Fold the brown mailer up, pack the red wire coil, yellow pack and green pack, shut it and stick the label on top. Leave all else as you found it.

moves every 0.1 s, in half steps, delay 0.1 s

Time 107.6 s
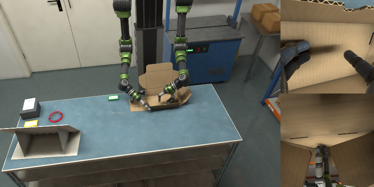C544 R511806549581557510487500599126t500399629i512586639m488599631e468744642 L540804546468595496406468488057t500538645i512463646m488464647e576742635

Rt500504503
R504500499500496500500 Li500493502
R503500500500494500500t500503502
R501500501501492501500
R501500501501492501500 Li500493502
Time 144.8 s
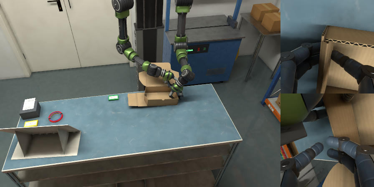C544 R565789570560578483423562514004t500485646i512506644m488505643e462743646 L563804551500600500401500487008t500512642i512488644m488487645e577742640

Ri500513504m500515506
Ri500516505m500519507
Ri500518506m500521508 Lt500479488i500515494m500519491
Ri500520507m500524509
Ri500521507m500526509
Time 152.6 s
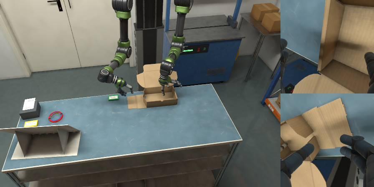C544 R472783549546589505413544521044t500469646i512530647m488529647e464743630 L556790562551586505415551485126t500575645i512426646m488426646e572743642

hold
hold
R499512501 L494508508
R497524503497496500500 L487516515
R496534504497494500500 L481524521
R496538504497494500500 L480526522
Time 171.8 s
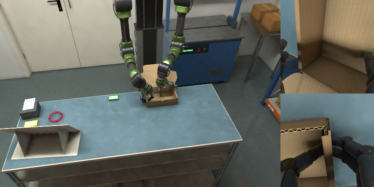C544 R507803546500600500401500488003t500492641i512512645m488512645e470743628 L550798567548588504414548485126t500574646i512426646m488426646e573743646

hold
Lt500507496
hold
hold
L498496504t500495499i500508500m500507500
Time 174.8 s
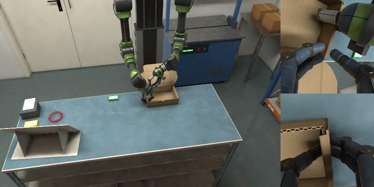C544 R507803546500600500401500488003t500490642i512511645m488511645e470743628 L516778563454585474421448469010t500514645i512487646m488487646e580743665

L455512502494498517500
L456516500495498513500
L456518503
L459522503
L457522505
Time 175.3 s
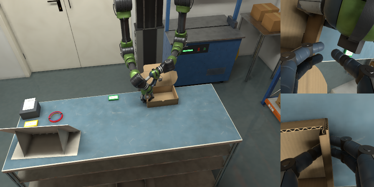C544 R507803546500600500401500488003t500490642i512511645m488511645e470743628 L507781563446579471427439470012t500515646i512486646m488486646e581743665

L460522505
L470516504
hold
L496502501
hold
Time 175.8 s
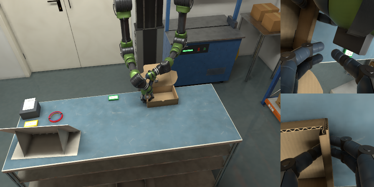C544 R507803546500600500401500488003t500490642i512511645m488511645e470743628 L500785563446579471427439470012t500515646i512486646m488486646e580743663

hold
L501504501
L503510503500498500500
L504516502
L504518502
L504518502
L504518502
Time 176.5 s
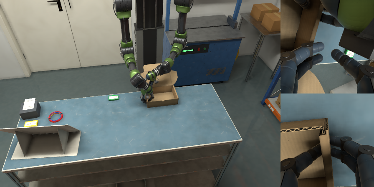C544 R507803546500600500401500488003t500490642i512511645m488511645e470743628 L501787563446579470427439469012t500515646i512486646m488486646e580743663

L504518502
Rm500477487 L506518503
L506522503
L504524502i500497501
L501522501i500495502m500494503
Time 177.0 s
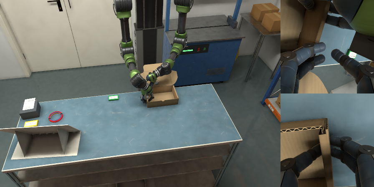C544 R507804546500600500401500488003t500490642i512510645m488510645e470743628 L502789563446579470427439469008t500515646i512490645m488491644e580743663

Li500492503m500491504
Li500490504m500488505
Li500488505m500485506
Li500486505m500484506
Li500485505m500482506
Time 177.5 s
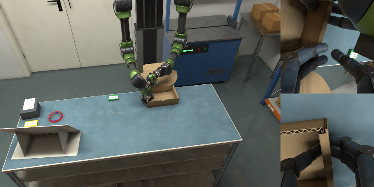C544 R507804546500600500401500488003t500490643i512510644m488510645e470743627 L502790563446579471427439469005t500515646i512493644m488494643e580743663

Li500484505m500481506
Rt500513495i500484492m500482490 Li500484505m500480506
Rt500508497i500488494m500486492 Li500483505m500479506
Rt500505499i500492496m500489494 Li500482505m500479506
Rt500503499i500494497m500491495 Li500482505m500478506
Rt500502499i500495497m500493496 L500520503i500481505m500477506
Rt500502499i500497498m500495497 Li500481505m500477506
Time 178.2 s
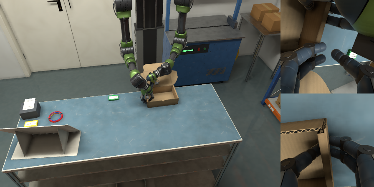C544 R507803546500600500401500488005t500488644i512510644m488510644e470743627 L502789563446579470427439469008t500515646i512490646m488491646e580743662

Rt500502499m500497498 Li500480505m500476505
Rt500502500i500498499m500497499 Li500480505m500475505
Ri500497499 Li500479505m500475505
Lm500475505
Ri500498499m500497499 Li500479505m500474505
Rt500501500i500499500m500499500
Rt500499500i500501500m500501500 Li500479505m500474505
Rt500498500i500502500m500502500 Li500479505m500473505
Rt500496500i500504500m500504500 Li500478505
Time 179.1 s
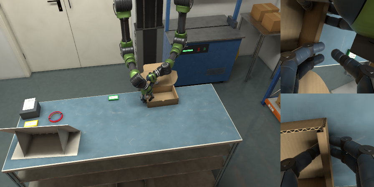C544 R507803546500600500401500488007t500487645i512511645m488511645e470743628 L502789563446579470427438469010t500515646i512487646m488488646e580743662

Lm500473505
Rt500496500 Lm500473505
Rt500497500i500504501m500503501 Lm500472505
Rt500497500i500504501m500504501 Li500478505
Ri500504502 L504526504
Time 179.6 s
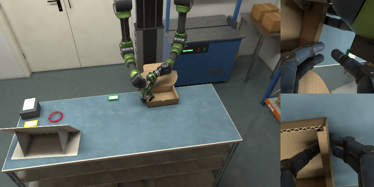C544 R507803546500600500401500488016t500482645i512515645m488515645e470743628 L502789563446579470428438469011t500515646i512487646m488488646e580743662

Ri500503501m500503501 L504528504m500472505
Rt500499501i500502501m500502501 L504530504i500477505m500471505
L504534504
L504538504
L507540504
Lm500470505
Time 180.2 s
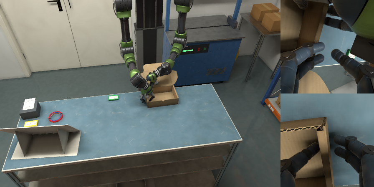C544 R507803546500600500401500488023t500479646i512519646m488519647e470743628 L502789563446578470428438469010t500515646i512488646m488488646e580743662

L504538504i500475505m500468505
L500528503
L496520501i500473505m500465505
L491510503i500472505
L489504503m500465505
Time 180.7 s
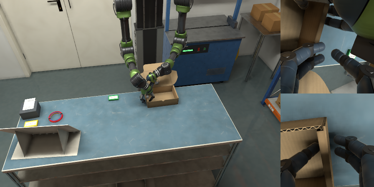C544 R507803546500600500401500488023t500479646i512519646m488519647e470743628 L502789563446579470427438469011t500515646i512487646m488488646e580743662

L489498503500500500500i500475505
L490494504i500479504
L493488507i500483503m500476502
L496482507i500488502m500482501
L496476504i500496501m500492500
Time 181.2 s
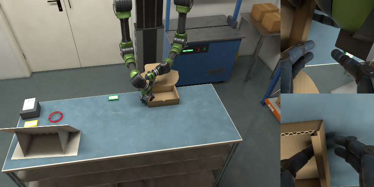C544 R507803546500600500401500488023t500479646i512519646m488519647e470743628 L500786563447579470427439469031t500515646i512469650m488466651e580744662

L496472501i500503500m500501500
L496476501i500516497m500515498
Li500518496m500522497
Li500516496m500521496
hold
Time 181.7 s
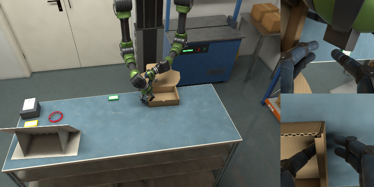C544 R507803546500600500401500488023t500479646i512519646m488519647e470743628 L499782563446579470427439469020t500515646i512480648m488476649e580743662

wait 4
R499500501
hold
hold
R500482503 L532474508500502497500t500508500i500492500m500492500
R500464503 L558454511502506493500t500513500i500487500m500488500
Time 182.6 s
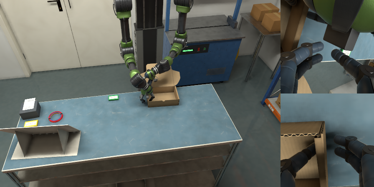C544 R507803546500600500401500488023t500479646i512519646m488519647e470743628 L499782563446579470427439469013t500515646i512486647m488485647e580743662

R500450503 L567452497503512483500i500488500
R500442503 L554470476508520473500
R492424497497502500500 L535492455509526466500
R478406488494506500500 L521506444511528462500
R452406474487514498500 L511514439511528462500
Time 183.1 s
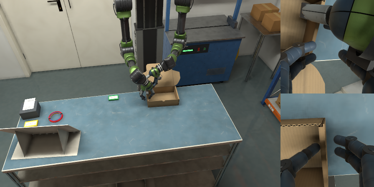C544 R507792546500600499401500488023t500479646i512519646m488519647e470743628 L509776559455587478416451476038t500528646i512473647m488474647e578744659

R429416463480520500500 L508516439511528462500
R410432456473524498500 L506516439509528463500
R402440450469528499500 L504518441509528463500
R396446447469528499500 L503518439508528462500
R397450444469530499500 L503520439509528461500
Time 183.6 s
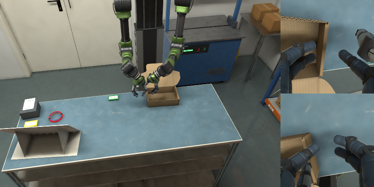C544 R491776537500599483400501503023t500479646i512519646m488519647e468743630 L511780547476597492403475492038t500528646i512473647m488473647e570742636

R395450443467528501500 L503520439511528462500
R402454447469528499500 L501518443511528465500
R429466463476520501500 L502512462506520475500
R461480482
R487492495 L503500494
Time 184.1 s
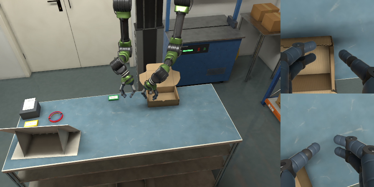C544 R472768526497593465402504521023t500479646i512519646m488519647e467743631 L512784536499600500400499509038t500528646i512473647m488473647e562734616

hold
hold
hold
hold
hold
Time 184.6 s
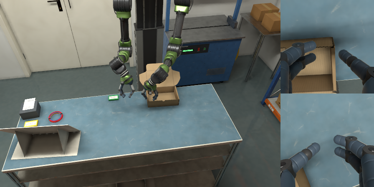C544 R471767525495593463402504522023t500479646i512519646m488519647e467743631 L512784535500600500400500510038t500528646i512473647m488473647e561733614

L501498504 B500497500
L501498504 B500492500
B500485500
B500479500
B499473500
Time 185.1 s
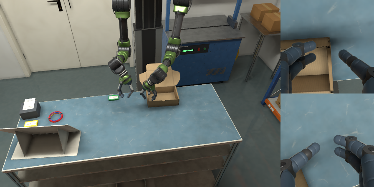C544 R468767525495593463402503522023t500479646i512519646m488519647e464743631 L509784535500600500400500510038t500528646i512473647m488473647e558733614

B499467500
B499461500
B500456500
B499452500
B499448500
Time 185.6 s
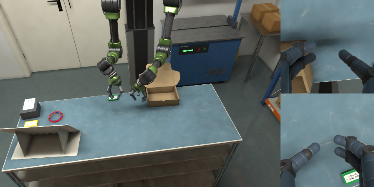C544 R449767523495593463402504522023t500479646i512519646m488519647e446743629 L490784533500600500400500510038t500528646i512473647m488473647e541733612

B499443500
B499439500
B499436500
B499433500
B499431499
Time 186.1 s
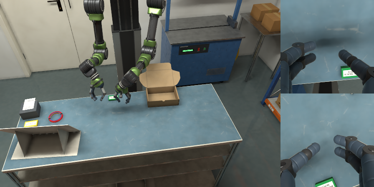C544 R418767519495593463402504522023t500479646i512519646m488519647e417743625 L459784529500600500400500510038t500528646i512473647m488473647e511733608

B498429499
B498428500
B499427500
B499428500
B499428500
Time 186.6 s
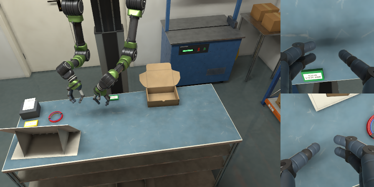C544 R381767514495593463402504522023t500479646i512519646m488519647e381743620 L422784524500600500400500510038t500528646i512473647m488473647e475733604

B499429500
B499431500
B499433500
B499436500
B499439500
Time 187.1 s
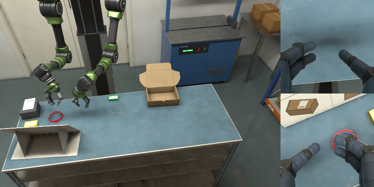C544 R346767510496593463402504522023t500479646i512519646m488519647e345743616 L387784520500600500400500510038t500528646i512473647m488473647e439733599

B498442500
B499446500
B499451499
B499456499
B499461500
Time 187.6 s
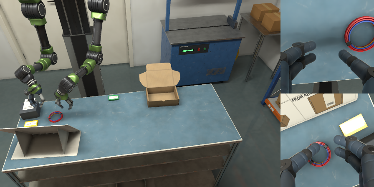C544 R318767506496593463403504522023t500479646i512519646m488519647e316743612 L359784516500600500400500510038t500528646i512473647m488473647e411733596

B500466500
B500472500
B499478500
B499485500
B500491500
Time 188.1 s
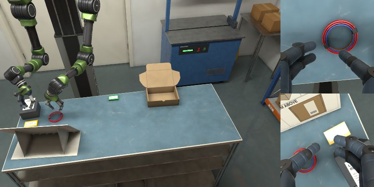C544 R303767504496593463403504522023t500479646i512519646m488519647e300743610 L344784514500600500400500510038t500528646i512473647m488473647e394733594

hold
hold
hold
hold
hold
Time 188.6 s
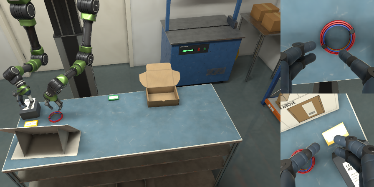C544 R302767504495593463402504522023t500479646i512519646m488519647e298743610 L343784514500600500400500510038t500528646i512473647m488473647e392733593

L507522504
L515544505
L521566508
L520572506500502500500
L515574505
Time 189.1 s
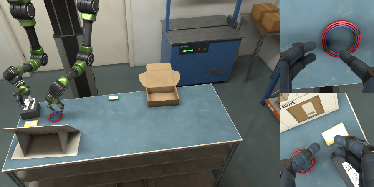C544 R302767504495593463403504522023t500479646i512519646m488519647e297743610 L345791515500600500400500510038t500528646i512473647m488473647e393734594

L508572503
L504560502
L503546503
L503534503
L501528504
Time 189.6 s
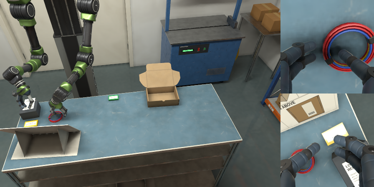C544 R302767504495593463403504522023t500479646i512519646m488519647e298743610 L346804515500600500401500511038t500528646i512473647m488473647e393733593

L501520504
L500510503
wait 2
Lt500496500i500504500m500504500
Lt500495500i500505500m500505500
Lt500495500i500505500m500505500
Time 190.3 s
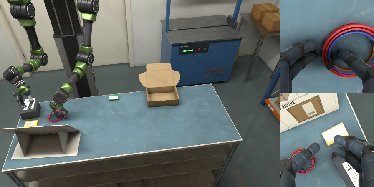C544 R302767504495593463403504522023t500479646i512519646m488519647e298743610 L346807515500600500401500511037t500528646i512473647m488474647e393733593

Lt500495500i500505500m500505500
Lt500495500i500505500m500505500
Lt500495500i500505500m500505500
Lt500495500i500505500m500505500
Lt500495500i500505500m500505500
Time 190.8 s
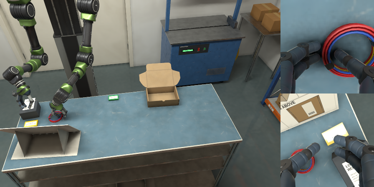C544 R302767504495593463403504522023t500479646i512519646m488519647e297743610 L346807515500600500401500511022t500520645i512481647m488481647e393733593

Lt500495500i500505500m500505500
Lt500495500i500505500m500505500
Lt500495500i500505500m500505500
Lt500495500i500505500m500505500
Lt500499499i500501499m500501499
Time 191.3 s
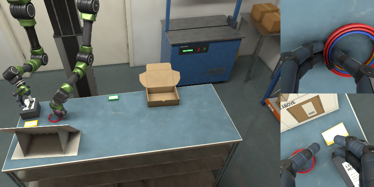C544 R302767504495593463403504522023t500479646i512519646m488519647e297743610 L346807515500600500401500511009t500514646i512487647m488487647e393733593

Lt500493496i500506497m500506497
Lt500487493i500510495m500511495
Lt500483492i500513494m500513494
L501498501
hold
Lt500485493
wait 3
L501480501
L501460501
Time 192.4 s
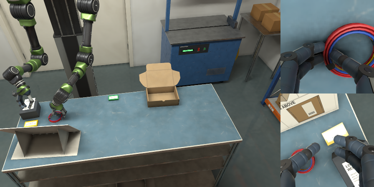C544 R302767504495593463403504522023t500479646i512519646m488519647e298743610 L347808515500600500401500511006t500512644i512489646m488489646e393733593

L501446501
L503436503
L511416503499504499500
L527396505494508494500
L555406508489518488500
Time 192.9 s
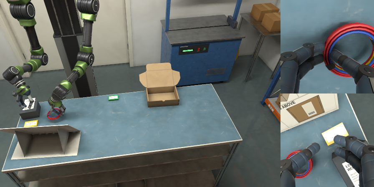C544 R302767504495593463403504522023t500479646i512519646m488519647e298743610 L347797515500600500401500511006t500512644i512489646m488489646e394734595

L580434514482528481500
L600464518478536477500
L607478516476538475500
L610484516476538475500
L610486516476538475500
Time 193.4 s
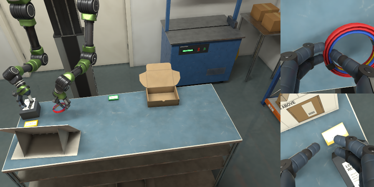C544 R302767504495593463403504522023t500479646i512519646m488519647e297743610 L362784517511598486405514528006t500512644i512489646m488489646e398738602

L609486518475540474500
L609486518477540473500
L610486519477538473500
L610488519477538473500
L613488519478538474500
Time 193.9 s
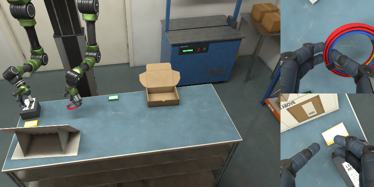C544 R302767504495593463403504522023t500479646i512519646m488519647e297743610 L384781519521592465420536548006t500512644i512489646m488489646e404741613

L613488519478540474500
L616486519481540474500
L617488521482542473500
L620488524485542473500
L621490525489544474500
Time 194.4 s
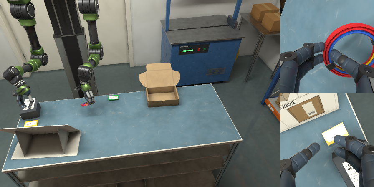C544 R302767504495593463403504522023t500479646i512519646m488519647e298743610 L408779522523581446444556560006t500512644i512489646m488489646e408743626

L622492527494544473500
L625494527498544474500
L627496528502544473500
L625498530506544475500
L624502531509546475500
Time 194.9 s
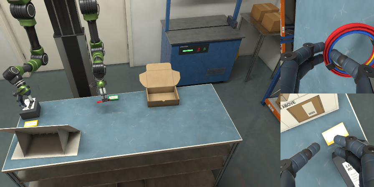C544 R302767504495593463403504522023t500479646i512519646m488519647e297743610 L433777526517574435476567570006t500512644i512489646m488489646e408744632

L624504531513546476500
L622504529516544479500
L621506531522542482500
L618508531524542485500
L617508532527542485500
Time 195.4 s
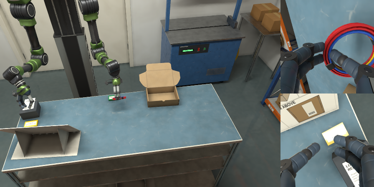C544 R302767504495593463403504522023t500479646i512519646m488519647e297743610 L457778532508578438510562578006t500512644i512489646m488489646e411743628

L612508534529542486500
L610508533531540487500
L607508533533540488500
L605508532533538488500
L605506532533538488500
